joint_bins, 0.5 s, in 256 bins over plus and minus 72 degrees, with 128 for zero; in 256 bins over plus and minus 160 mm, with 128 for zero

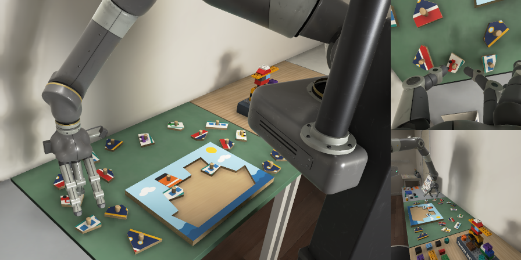R joints -49 69 5 79 -19 38 -137, 438 490 70, 0 0 -100, -100 -10 0, 37, tips 0 -31 176, 30 125 157, 0 29 178, -30 125 157. Torso joints 948. Base. Camera -436 630 782, 74 -43 -52, -45 -89 9

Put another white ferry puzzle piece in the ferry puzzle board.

128 132 129 122 126 131 124 62 128 128 128 128 128 128 128 128 128 128 128 128 128 128 128 128
